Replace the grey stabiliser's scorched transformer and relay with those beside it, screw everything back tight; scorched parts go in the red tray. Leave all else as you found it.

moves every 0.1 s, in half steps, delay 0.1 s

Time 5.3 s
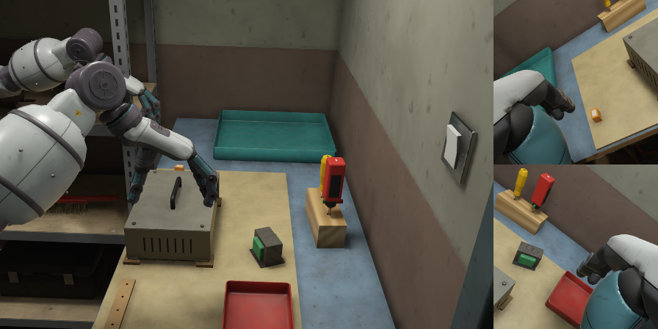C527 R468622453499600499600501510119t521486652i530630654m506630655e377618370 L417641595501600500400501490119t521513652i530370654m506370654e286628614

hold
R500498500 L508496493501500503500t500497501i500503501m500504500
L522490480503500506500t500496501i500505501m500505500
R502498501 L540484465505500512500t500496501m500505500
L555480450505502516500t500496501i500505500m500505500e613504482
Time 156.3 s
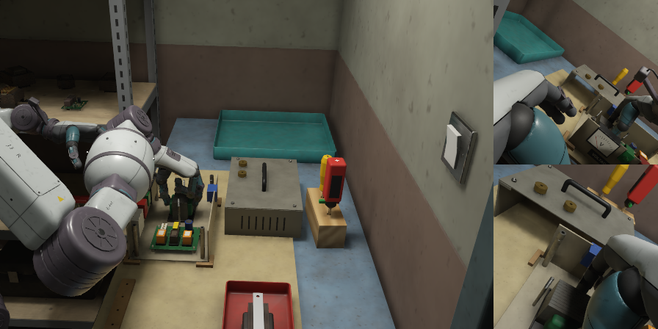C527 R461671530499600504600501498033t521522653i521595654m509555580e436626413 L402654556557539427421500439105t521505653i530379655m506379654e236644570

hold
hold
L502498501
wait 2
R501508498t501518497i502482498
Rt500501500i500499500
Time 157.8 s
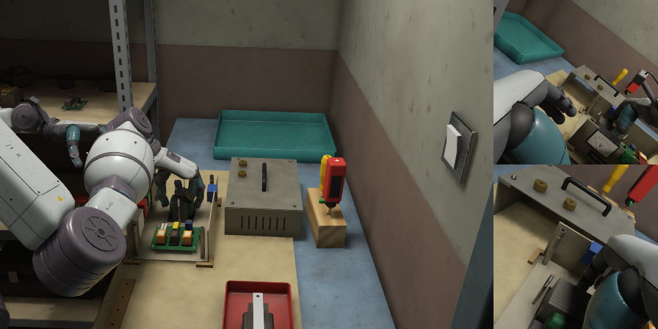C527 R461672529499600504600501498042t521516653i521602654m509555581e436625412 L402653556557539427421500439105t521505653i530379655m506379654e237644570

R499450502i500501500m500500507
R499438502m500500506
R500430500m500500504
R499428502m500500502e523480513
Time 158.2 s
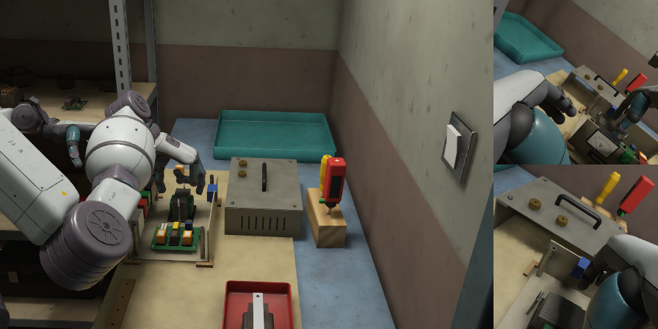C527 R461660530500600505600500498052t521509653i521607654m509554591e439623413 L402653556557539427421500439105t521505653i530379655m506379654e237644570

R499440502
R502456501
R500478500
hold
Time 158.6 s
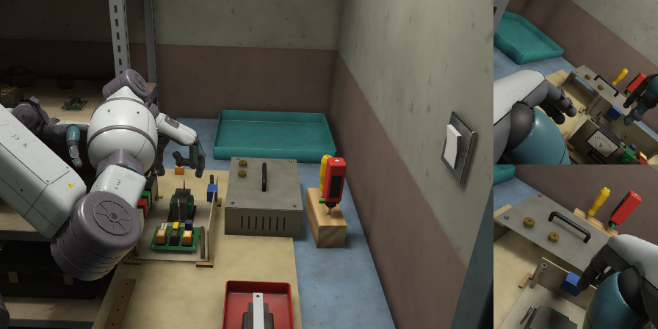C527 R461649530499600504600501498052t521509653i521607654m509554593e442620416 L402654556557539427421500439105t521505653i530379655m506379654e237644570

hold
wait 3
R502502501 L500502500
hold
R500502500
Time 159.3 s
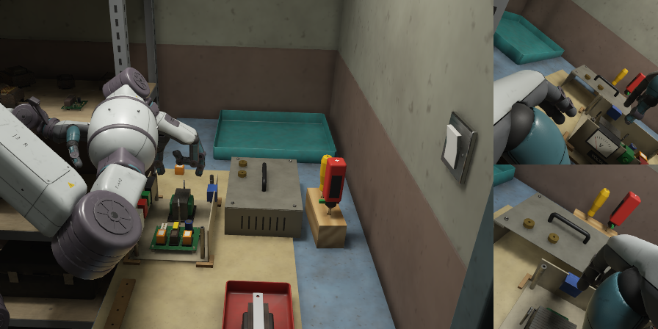C527 R461648530499600504600501498052t521509653i521607654m509554593e443620416 L402654556557539427421500439105t521505653i530379655m506379654e237644570

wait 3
Rt500498501i500503501
Rt500491501i500510501
Rt500484500i500517499
Rt500481498i500518498
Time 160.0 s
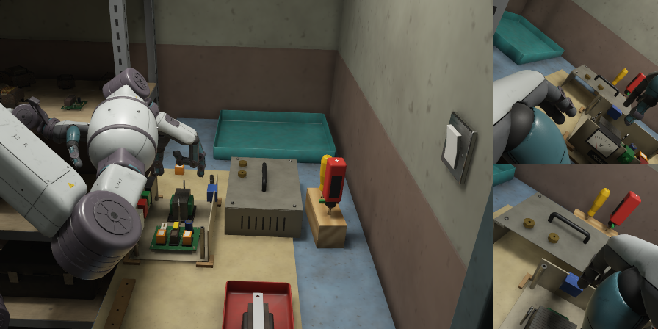C527 R461649530499600504600501498061t521503654i521614655m509554593e443620416 L402654556557539427421500439105t521505653i530379655m506379654e237644570

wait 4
Rt500499500
hold
hold
hold
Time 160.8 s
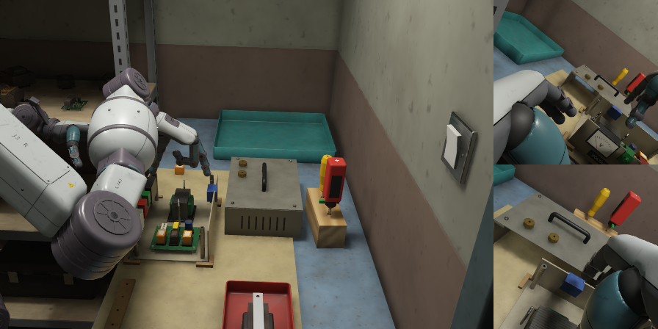C527 R461649530499600504600501498086t521486652i521629653m509554593e443620416 L402654556557539427421500439105t521505653i530379655m506379654e237644570

R500504488501486498500t500503501i500493502
R501508478502472496500t500506502i500489502
R501510464503460495500t500509501i500486501
R501512457503452495500t500511501i500488501e494438391
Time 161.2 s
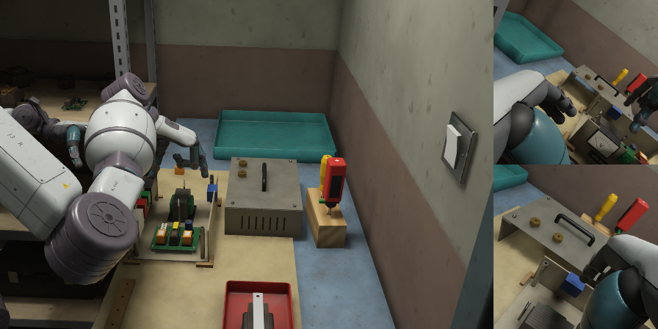C527 R462650528500600504600499508080t521488653i521623654m509554593e442617410 L402654556557539427421500439105t521505653i530379655m506379654e237644570

R500514454505448496500t500511500i500490500e492426386
R501512457505446496500t500510500i500490500e487420390
R501514457505446496500t500510500i500489494e483418397
R501512457506446494500t500510499i501489488e481412405
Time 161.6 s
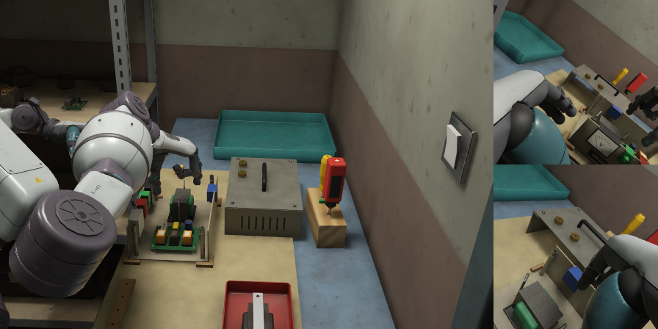C527 R462653519502600506590496544059t522502654i521608655m509554593e441603388 L402654556556539427421500439105t521505653i530379655m506379654e237644570

R499516456505446496500t500510495i502490484
R502514455505446496500t501510489i503492486
R504514456506446497500t502510485i502492492
R504514456506448497500t502508485i501497497
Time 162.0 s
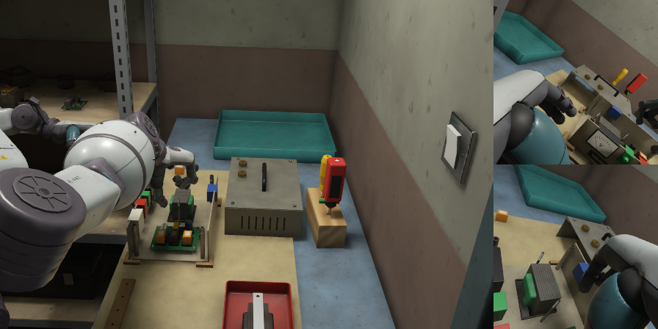C527 R462656509503599510561490578036t522517646i524592637m509554593e437586371 L402654556557539427421500439105t521505653i530379655m506379654e237644570

R503512458505450496500t501509489i500497499
R502514460504450497500t500504495i500497500
R503514465504456497500t500503498
R506512473504462497500
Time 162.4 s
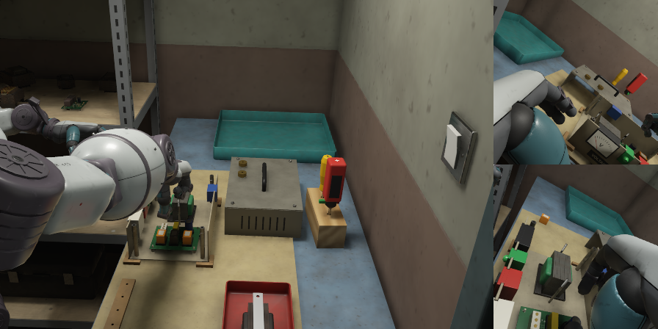C527 R462659501502599513532487594025t524526634i525588635m509554593e435572363 L402654556557539427421500439105t521505653i530379655m506379654e237644570

R504512477502464496500t500501500
R504516480502472496500e504486500
R502520483501480498500t501504499i501496498m500500499
R501522489500488500500t500502500i500500499m500500501
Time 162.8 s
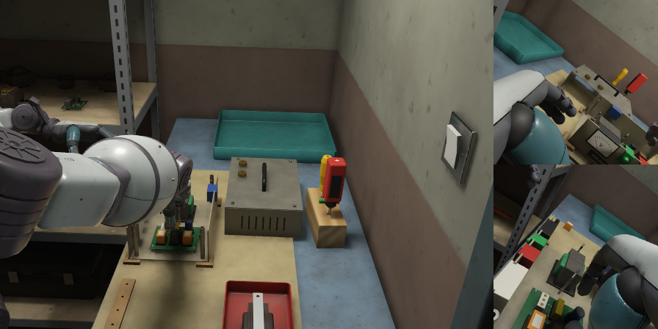C527 R462662495501599516505484599023t524527633i525586635m509554593e435567362 L402654556557539427421500439105t521505653i530379655m506379654e237644570

R499524493t500502500i500501500
R500526496m500500501
R501524498
R500516500
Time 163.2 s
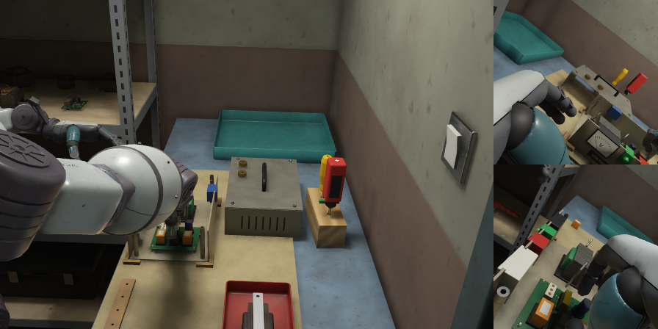C527 R462667494500599516501484599020t524530633i525586635m509554593e436568362 L402654556557539427421500439105t521505653i530379655m506379654e237644570

hold
hold
R498508499
R500518500
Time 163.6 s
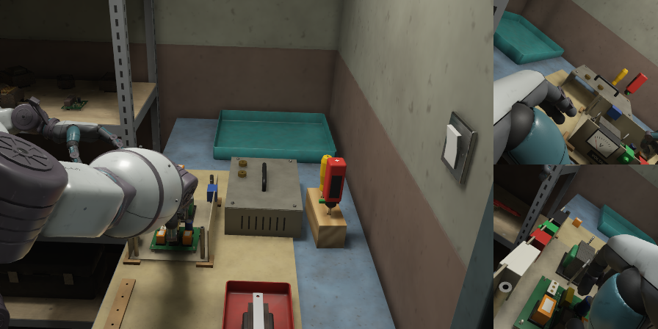C527 R462669494500599515501485599020t524530633i525586635m509554593e436569363 L402654556557539427421500439105t521505653i530379655m506379654e237644570

R500522500
R500518500
R500516500
R500516500
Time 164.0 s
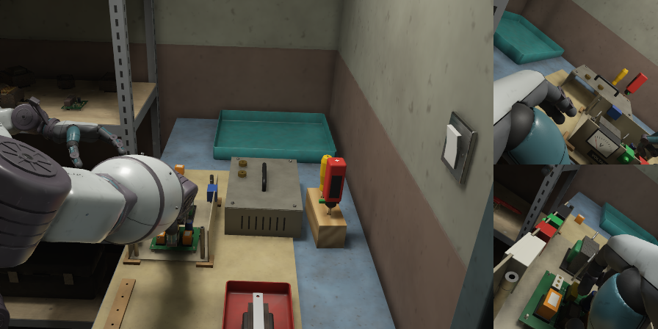C527 R462673494500599515501485599020t524530633i525586635m509554593e436571364 L402654556557539427421500439105t521505653i530379655m506379654e237644570

R500516500
R500514500
R500510500
hold
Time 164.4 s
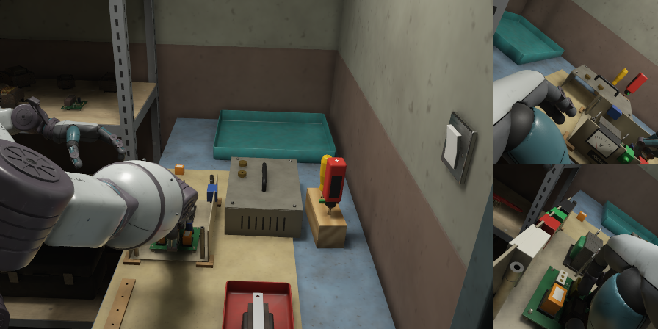C527 R462676494500599515501485599020t524530633i525586635m509554593e436573365 L402654556557539427421500439105t521505653i530379655m506379654e237644570

hold
Rt500502500i500499500
Rt500505500i500496501
hold
Ri500496501
Rt500502500i501495500
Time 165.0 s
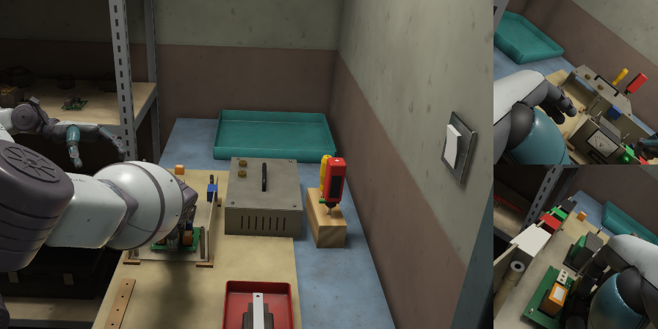C527 R462676494500599516501484599015t524533633i526583635m509554593e436573365 L402654556557539427421500439105t521505653i530379655m506379654e237644570

Ri501495500
Rt500496500i500498500
Rt501503498i501495497m500500498
Rt501511495i502489494m500499496
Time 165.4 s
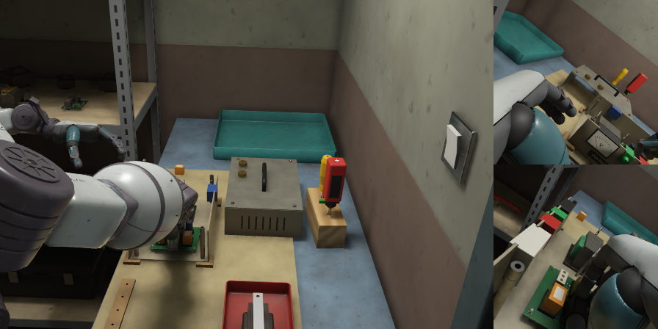C527 R462676494500599516501484599013t524534633i526580636m509554593e436573365 L402654556557539427421500439105t521505653i530379655m506379654e237644570

Rt502517493i503484492
Rm500500496
R500494500t501517494i503483493m500500496
R500490500m500500496
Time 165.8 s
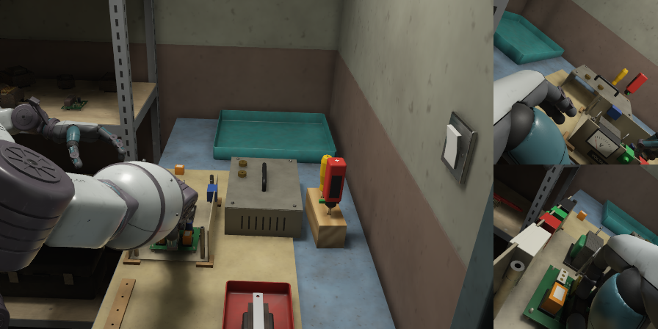C527 R462676494500599515502485599011t525535632i526579634m509554590e436573365 L402654556557539427421500439105t521505653i530379655m506379654e237644570

R500486500t502517493m500500496
R500486500t502517492m500500496
R500482500
R500478500m500500496
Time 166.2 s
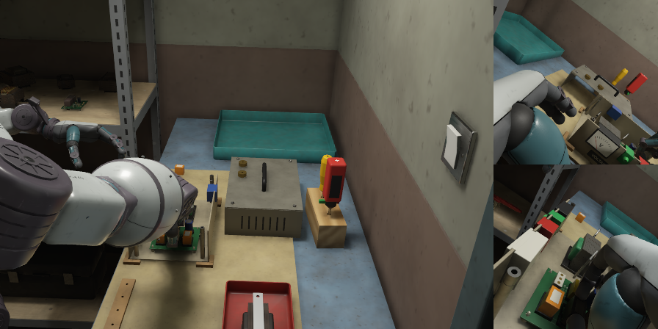C527 R462674494500599515501485599011t524535634i527578635m509554585e436572364 L402654556557539427421500439105t521505653i530379655m506379654e237644570

R500472500
R500472500
R500482500m500501498
hold
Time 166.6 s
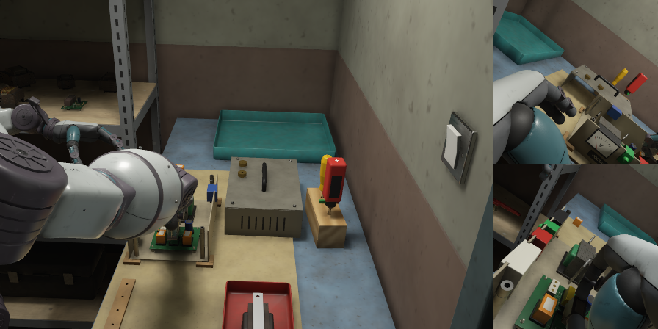C527 R462669494500599515501485599011t524535634i527578635m509554580e436569363 L402654556557539427421500439105t521505653i530379655m506379654e237644570

hold
hold
hold
hold
Re491514495
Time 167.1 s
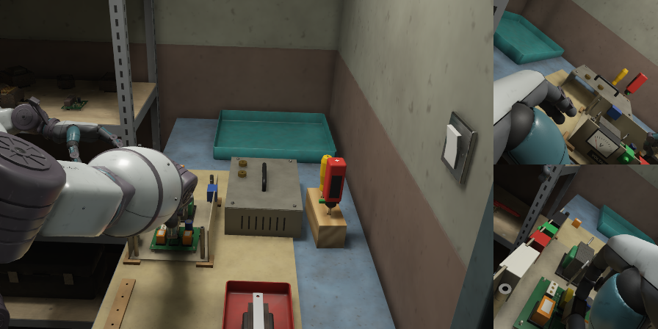C527 R462668494500599515501485599011t524535634i527578635m509555579e436569362 L402654556557539427421500439105t521505653i530379655m506379654e237644570

Re487522495
Re487520495
R502498501e489518496
Re487524495
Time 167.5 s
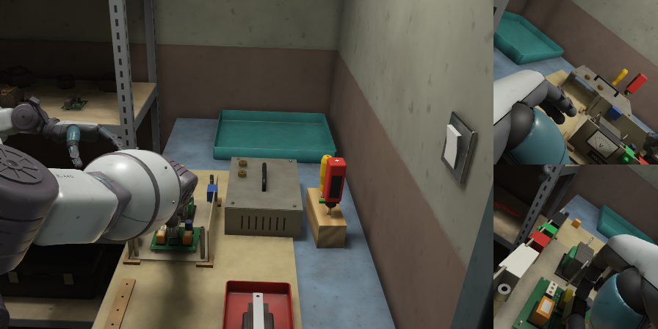C527 R462667494500599515501485599011t524535634i527578635m509555579e433572362 L402654556557539427421500439105t521505653i530379655m506379654e237644570

Re487522495
Re487520495
Re485522494
R498502499e484526496
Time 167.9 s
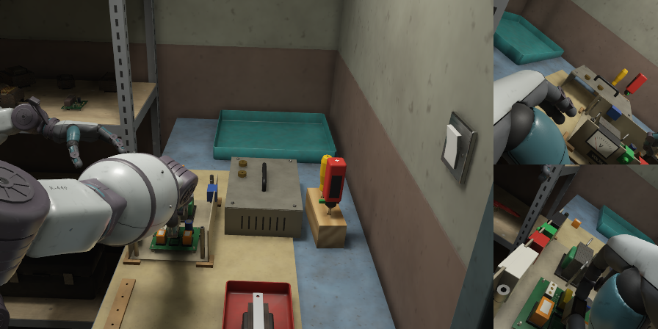C527 R462667494500599515501485599011t524535634i527578635m509555579e431577361 L402654556557539427421500439105t521505653i530379655m506379654e237644570

Re482528495
Re480530496
Re479534497
Re479534497
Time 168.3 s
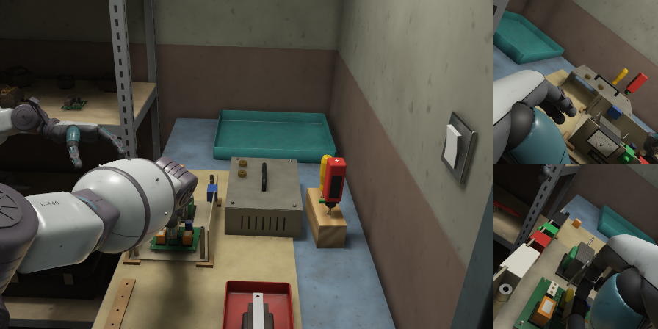C527 R462667494500599516501484599011t524535634i527578635m509555579e427583360 L402654556557539427421500439105t521505653i530379655m506379654e237644570

Rt503518491i503485493m500501500e476540498
R500500500e473542499
Re470546501
Re469550503
